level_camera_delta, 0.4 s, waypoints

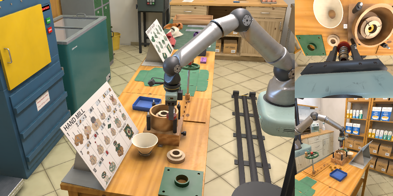R 90 668 1137, 0 100 0, 14 0 99, 43. Base. Camera 851, -1 46 89, 100 2 0

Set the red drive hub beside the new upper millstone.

R515563436500494500490 B500500500
